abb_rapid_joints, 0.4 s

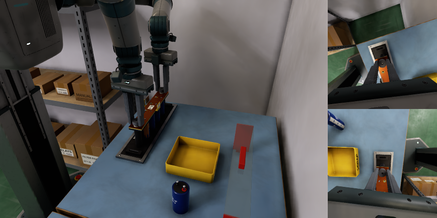R joints 109 10 -134 122 -95 46 -150, 447 -50 120, 0 0 -100, -97 23 0, 28. L joints 83 46 -103 125 75 -78 155, 476 205 119, 0 0 -100, 96 -27 0, 28. Torso joints 787. Base. Camera 699 -665 557, -21 83 -52, 97 22 -3
T_ROB_R: MoveAbsJ [108.6,9.9,-134.2,122.0,-95.2,46.3,-149.9], vmax, fine, tool0;
T_ROB_R: g_MoveTo 28.4;
T_ROB_L: MoveAbsJ [83.0,45.7,-102.7,124.6,75.3,-78.4,155.4], vmax, fine, tool0;
T_ROB_L: g_MoveTo 28.3;
Set_torso [786.7];
Set_base [0.0,0.0,0.0];

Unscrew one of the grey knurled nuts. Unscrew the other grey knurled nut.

T_ROB_R: MoveAbsJ [108.5,9.9,-134.1,121.8,-95.1,46.4,-149.6], vmax, fine, tool0;
T_ROB_R: g_MoveTo 45.6;
T_ROB_L: MoveAbsJ [83.0,45.7,-102.6,124.7,75.4,-78.4,155.4], vmax, fine, tool0;
T_ROB_L: g_MoveTo 40.3;
Set_base [0.2,-0.1,0.0];
